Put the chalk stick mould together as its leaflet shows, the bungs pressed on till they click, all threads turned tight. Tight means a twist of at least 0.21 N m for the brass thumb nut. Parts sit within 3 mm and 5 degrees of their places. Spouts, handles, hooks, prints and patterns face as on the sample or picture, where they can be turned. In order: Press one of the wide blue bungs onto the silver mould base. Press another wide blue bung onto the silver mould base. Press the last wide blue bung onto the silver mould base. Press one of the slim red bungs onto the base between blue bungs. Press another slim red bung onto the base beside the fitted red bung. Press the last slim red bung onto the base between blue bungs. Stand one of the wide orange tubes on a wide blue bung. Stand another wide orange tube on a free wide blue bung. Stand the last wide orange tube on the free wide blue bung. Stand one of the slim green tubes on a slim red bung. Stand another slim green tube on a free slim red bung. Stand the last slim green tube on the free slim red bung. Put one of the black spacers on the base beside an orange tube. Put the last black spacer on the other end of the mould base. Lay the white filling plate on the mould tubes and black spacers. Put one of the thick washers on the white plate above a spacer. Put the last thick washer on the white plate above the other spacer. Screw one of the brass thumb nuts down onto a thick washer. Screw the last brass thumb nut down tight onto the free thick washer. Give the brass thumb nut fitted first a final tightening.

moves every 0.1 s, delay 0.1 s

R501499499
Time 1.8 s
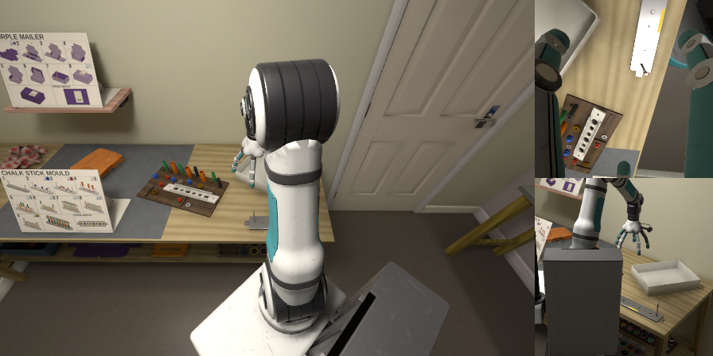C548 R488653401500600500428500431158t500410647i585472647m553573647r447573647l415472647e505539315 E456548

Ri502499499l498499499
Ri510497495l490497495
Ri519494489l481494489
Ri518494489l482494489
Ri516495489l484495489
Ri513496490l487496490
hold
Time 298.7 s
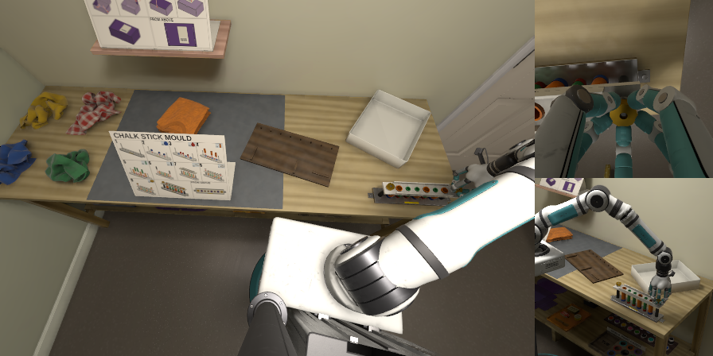C564 R685700335500600500529500404023t500481647i519494647m511515647r488516647l481494647e615574294 E512564

R498498499500554500500
R498499499500554500500t500507496i489504495m493493495r506492495l511501495
R498499499500554500500t500503498i496502498m497497498r502497498l504501498
R498498499500552500500t500499500i501500500m501500500r500501500l499500500
R499499499500536500500m500501500
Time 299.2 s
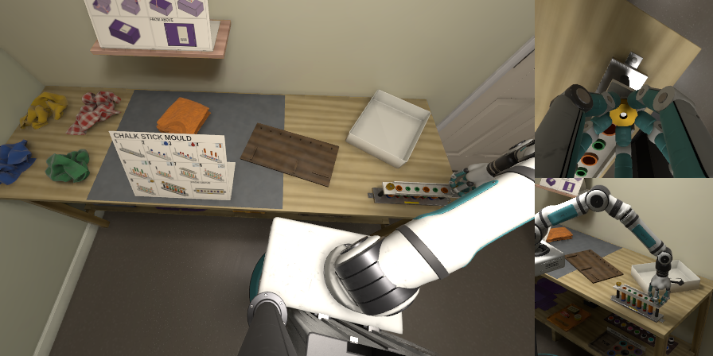C564 R684700335500600500436500423025t500480647i520493647m512516647r487517647l480493647e615574294 E512564

R499499499500515500500t500499500i501500500m500501500r499501500
Rm500501500l500499500
Rt500498500i502500500m501502500r498502500l498498500
Rt500494499i505499499m503505499r497504499l495497499
R499498500500488500500l494498499
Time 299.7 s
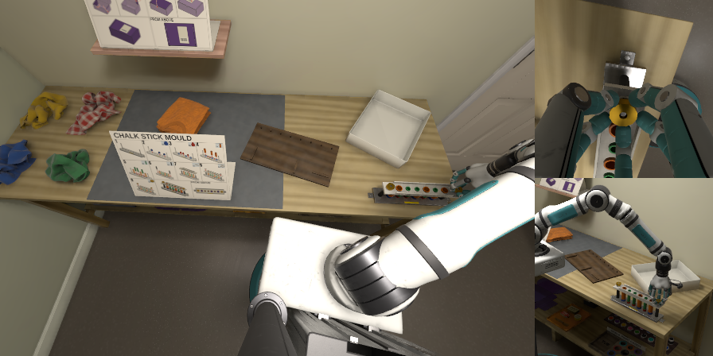C564 R684700335500600500426500432030t500477647i522493647m513518647r486519647l478492647e615574294 E512564

R499497500500467499500t500497500i503499500m502503500r499503500l497499500
R499497499500452499500
R499497499500447500500
R499498499500446500500l501501500
R499499499500446500500
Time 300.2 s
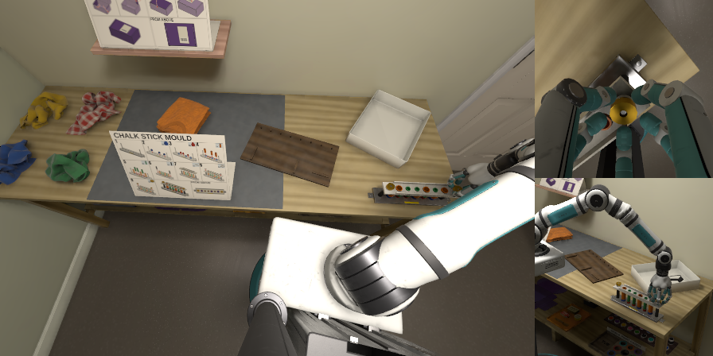C564 R685699335500600500498500400037t500473647i525492647m515521647r484522647l474491647e615574294 E512564

R498499499500446500500
R499498500500447500500
R499498500500447500500
R499499499500446500500
R499499499500446500500
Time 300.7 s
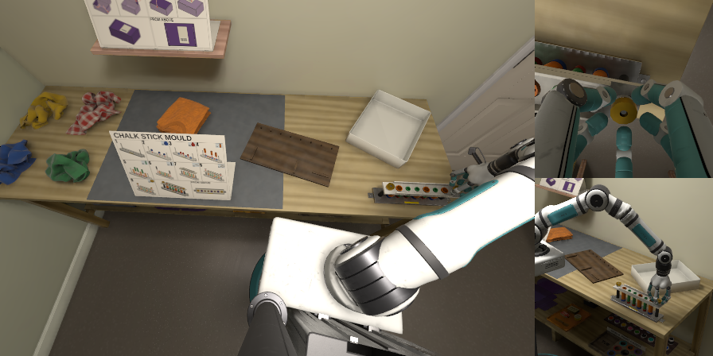C564 R684699335500600500577500436037t500473647i525492647m515521647r484522647l475492647e615574294 E512564

R499499499500446500500
R499499499500446500500
R499499499500446500500
R499499499500446500500
R499499500500447500500
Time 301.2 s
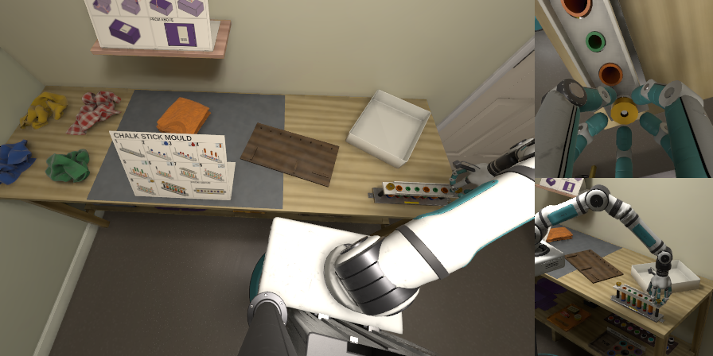C564 R685699335500600500592500539037t500473647i525492647m515521647r484522647l475492647e615574294 E512564

R499498500500447500500
R499498499500446500500
R499499499500446500500
R498499499500446500500
R498499500501446500500
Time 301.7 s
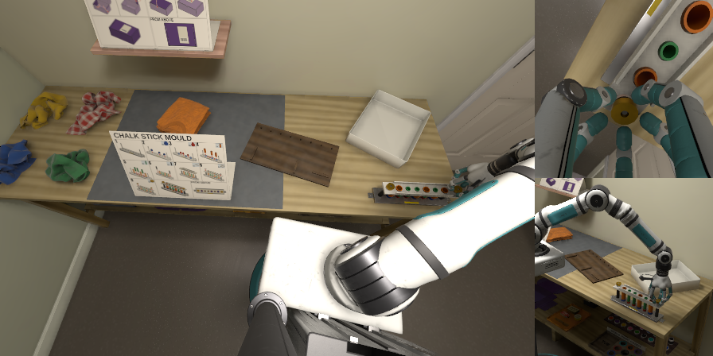C564 R684699335500600500518500598037t500473647i525492647m515521647r484522647l475492647e615574294 E512564

R499498499501446500500
R499499499500446500500
R499499499500446499500
R499499500500447499500
R499498499500447500500
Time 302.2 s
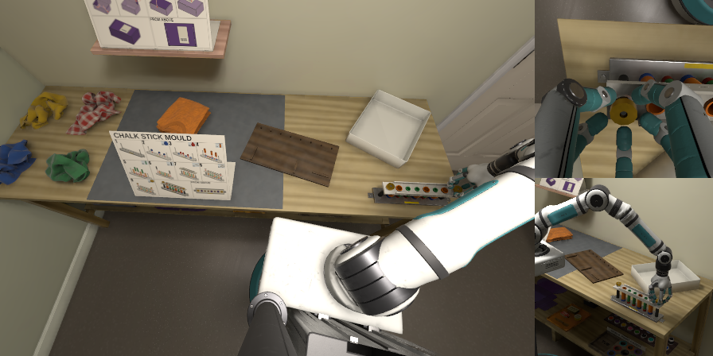C564 R684699335500600500427500569037t500473647i525492647m515521647r484522647l475492647e615574294 E512564

R499499499500446500500
R499500499500446500500t500503500i497501500m498498500r501497500l502501500
R499501499500446500500t500505500i495502500m497496500r503495500l505501500
R499500500500451499500t500505500i495502500m497496500
R499500499500471499500t500505500i494502500m497495500r504495500l505501500
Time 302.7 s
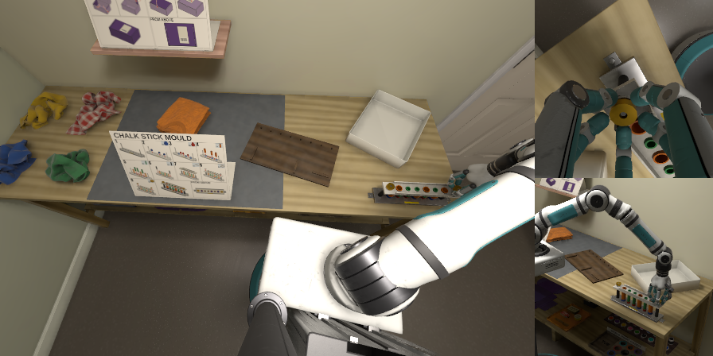C564 R685700335500600500402500479029t500478647i522493647m513519647r486519647l478493647e615574294 E512564

R498499499500490500500t500505500i494502500m497495500r504495500l505502500
Rt500501500i494502500m498497500r501499500l505502500
R499499499t500503498i496501498m498497498r503497498l503501498
R499499499500505500500t500506496i492502495m495493495r505493495l507503495
R499500499500524500500t500510495i488503493m493489493r508489493l511504493
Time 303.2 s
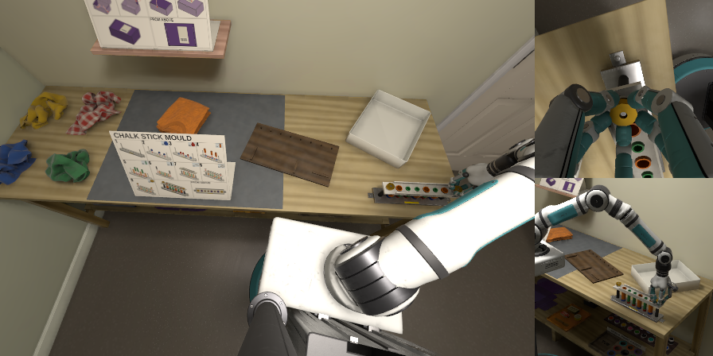C564 R685700335500600500404500471026t500479647i519494648m512517647r487517648l480493647e615574294 E512564

R499499499500543500500i488504492m493489493r508488492l513504493
R499498499500552500500i488505493r507488493
R499498500500554500500
R499498500500554499500i489506494l512502494
R499498499500554499500m492491494
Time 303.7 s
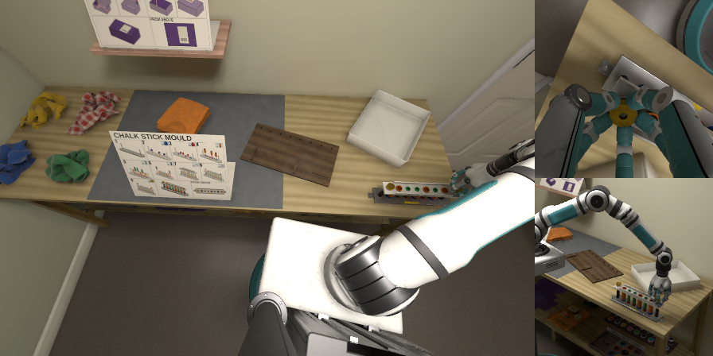C564 R684700335500600500413500550024t500480646i518493646m512515646r489517647l481494646e615575294 E512564

R499498499500554500500
R499498499501554500500
R499498499500554500500
R499498499500554500500
R499498499500554500500
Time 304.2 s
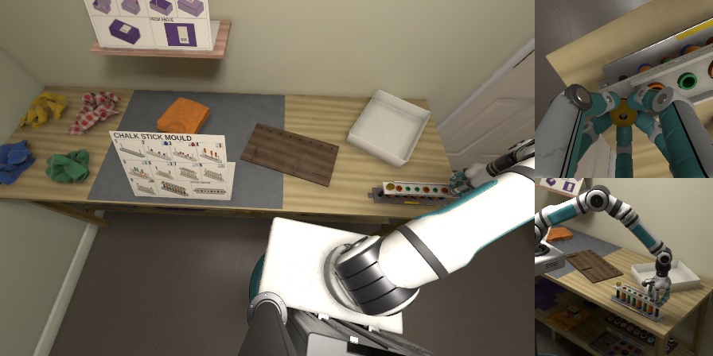C564 R684700335500600500505500600024t500480646i518494646m511516646r488517647l481494646e615574294 E512564

R499498499500554500500
R499498499500554500500m493490494r506487493
R499498499500554500500
R499498499500554500500
R499498498500554500500
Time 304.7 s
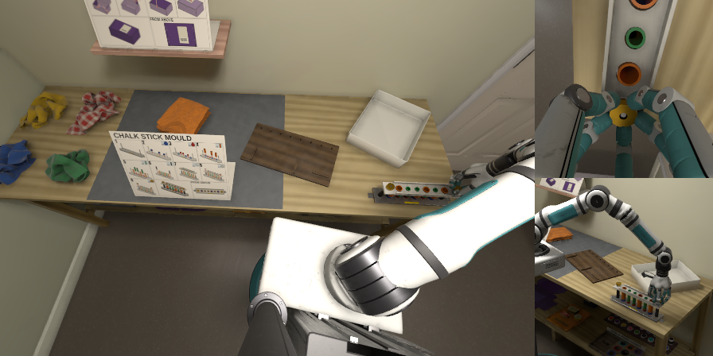C564 R684700335500600500586500550024t500480647i518494646m511516646r488516647l481494646e615574294 E512564

R499498498500554500500
R499498498500554500500
R499498498500554500500
R499498498500554500500
R498498498500554500500
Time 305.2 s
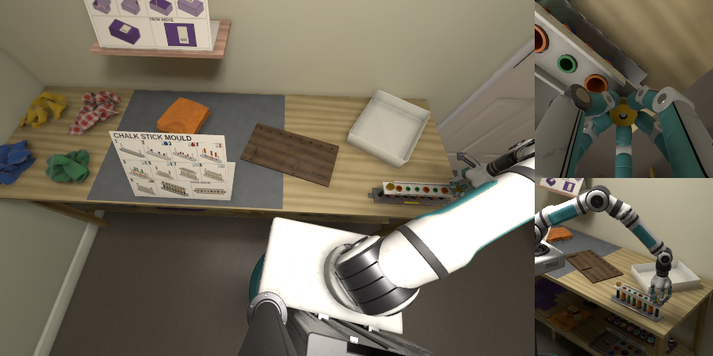C564 R684700335500600500589500455024t500480647i518494647m511516646r488516647l481493646e615575294 E512564

R498498499500553500500
R498498499500553500500
R498498499500554500500
R498498499500554500500
R498498499500554500500
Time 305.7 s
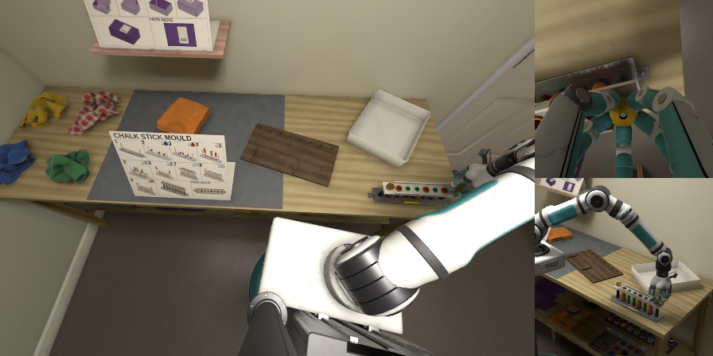C564 R684700335500600500512500401024t500480647i518494647m511516646r488516647l481493646e615575294 E512564

R498498499500554500500t500508496i490505494m494491495r504489494l510502495
R498498499500554500500t500503499i496502498m498496498r502495498l504501498
R498498499500553500500t500499500i501500500m500501500r500501500l499500500
R499498499500538500500m500501500
R499499500500517500500i501500500m500501500r499501500
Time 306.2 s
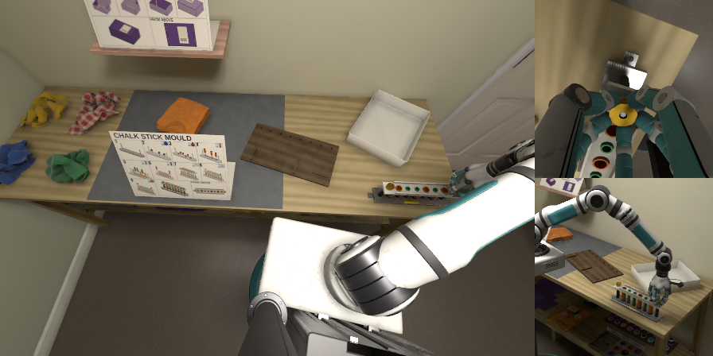C564 R684700335500600500429500430027t500478647i520493647m512517647r488518647l479493647e615574294 E512564

Rt500499500m500501500l499499500
Rt500498500i502500500m501502500r498501500l498499500
Rt500495499i506499499m504505499r496504499l495498499
R499498499500490500500t500496500i506499499l496499500
R499498499500469500500i504499500m503503500r498502500
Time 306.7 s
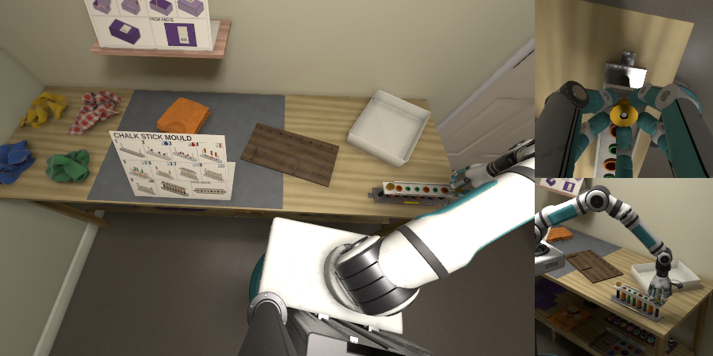C564 R684700335500600500430500428035t500474646i524492646m515520646r485521646l476492646e615575294 E512564

R499497499500453500500
R499497499500447499500
R499497499500446499500
R498498499500446500500
R499499499500446500500
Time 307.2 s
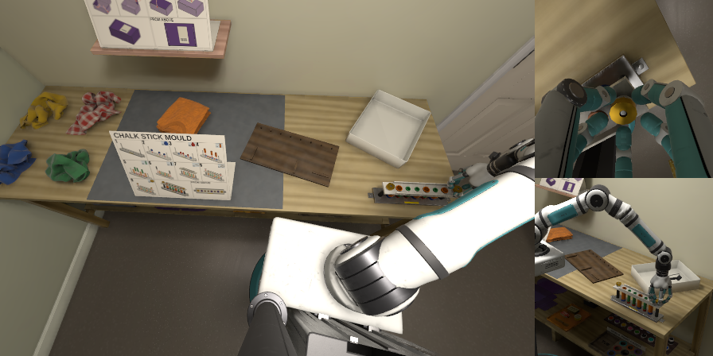C564 R684699335500600500517500401038t500473647i526492647m516522647r484521647l475492646e615574294 E512564

R499499499500447500500
R499499499500447500500
R499499500500446500500
R499499500500446500500
R499498499500446500500
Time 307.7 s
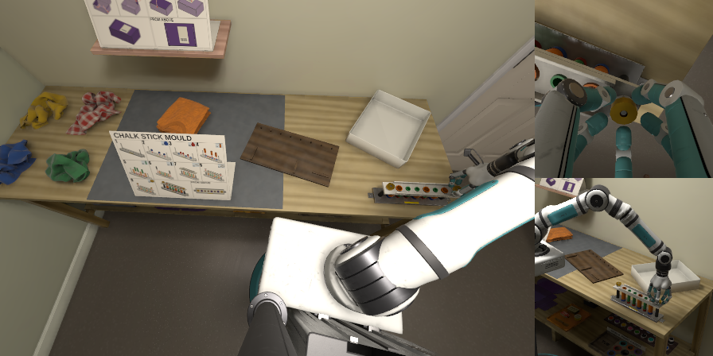C564 R685699335500600500587500451037t500473647i526492647m516522647r484521647l475492646e615574294 E512564

R499498499500446500500
R499499499500446500500
R499499499500446500500
R499499499500447500500
R499499499500447500500
